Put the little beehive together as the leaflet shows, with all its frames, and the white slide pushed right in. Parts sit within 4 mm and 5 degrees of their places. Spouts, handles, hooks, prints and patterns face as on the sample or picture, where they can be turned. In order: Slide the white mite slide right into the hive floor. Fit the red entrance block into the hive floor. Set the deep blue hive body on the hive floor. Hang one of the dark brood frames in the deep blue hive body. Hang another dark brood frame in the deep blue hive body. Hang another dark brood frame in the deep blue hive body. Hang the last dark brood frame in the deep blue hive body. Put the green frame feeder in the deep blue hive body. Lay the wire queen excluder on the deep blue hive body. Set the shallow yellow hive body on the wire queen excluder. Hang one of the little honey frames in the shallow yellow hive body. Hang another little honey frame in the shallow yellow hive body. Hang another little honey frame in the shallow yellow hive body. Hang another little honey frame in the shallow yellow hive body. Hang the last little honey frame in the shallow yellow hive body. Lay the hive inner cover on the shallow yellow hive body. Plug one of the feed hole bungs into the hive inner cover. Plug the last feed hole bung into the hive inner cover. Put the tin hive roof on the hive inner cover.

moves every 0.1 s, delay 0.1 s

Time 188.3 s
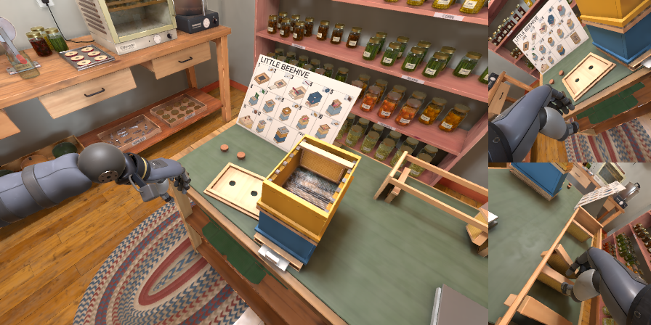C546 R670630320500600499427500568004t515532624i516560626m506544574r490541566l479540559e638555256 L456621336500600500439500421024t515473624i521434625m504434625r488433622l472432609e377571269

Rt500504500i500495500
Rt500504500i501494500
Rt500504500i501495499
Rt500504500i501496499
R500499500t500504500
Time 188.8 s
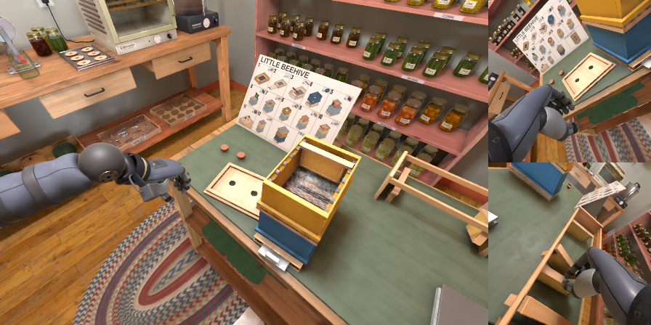C546 R670630320500600499427500568000t515538624i517552625m506544574r490541566l479540559e638555256 L456621336500600500439500421024t515473624i521434625m504434625r488433622l472432609e377571269

R499496499502500498500t500504500i500499500
R499492499505500496500t500502499i500498499
R498490498508500493500t501507498i501492498m500500498r500500498l500500499
R498490497510500491500t501505498i501494498m500500497r500500497l500500497
R497491497511500490500m500500497r500500497
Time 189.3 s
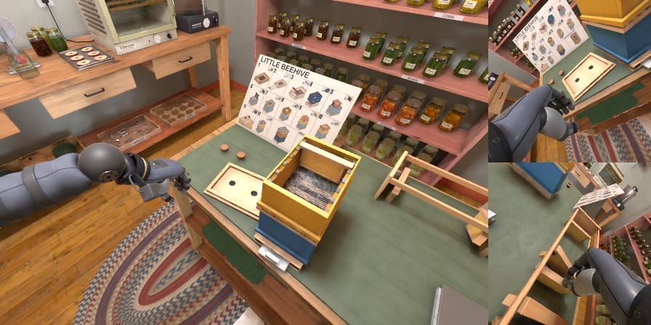C546 R670627320506600506427500568000t515540624i517552625m506544574r490541566l479540559e639555247 L456621336500600500439500421024t515473624i521434625m504434625r488433622l472432609e377571269

R497492497511500490500m500500497r500500497l500500498e499506465
R497492497511500490500m500500497r500500497l500500498e498507468
R497493497511500490500t500504499e496506470
R498493497510500490500i500496499
R498493497510500491500
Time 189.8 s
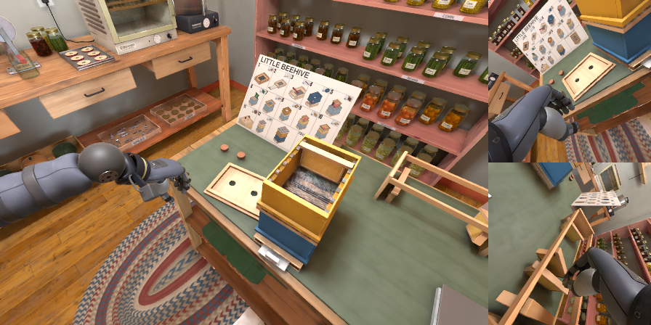C546 R669623319526592528427500568000t515540624i517551625m506544569r490541561l478540555e638559225 L456622337500600500439500421024t515473624i521434625m504434625r488433622l472432609e377572269

R499490498506499495500i501496499r500501500
R500486501
R500480501500500500500
R500472500
R499461499
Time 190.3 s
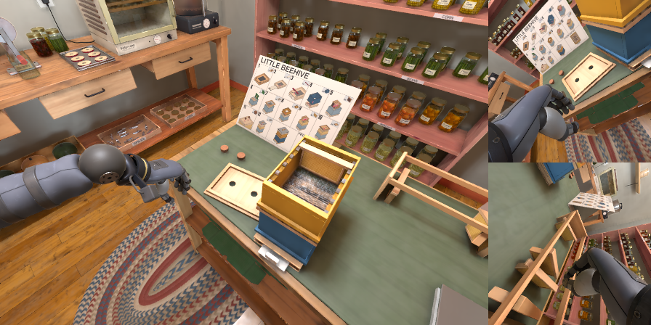C546 R669614319532588535426500568000t515540624i517551626m506544569r490541561l478540555e637558220 L456622336500600500439500421024t515473624i521434625m504434625r488433622l472432609e377572269

R496453500500499500500
R490450500500497500500t500504498
R484452500500494500500
R474457500500490500500
R465464500500488500500
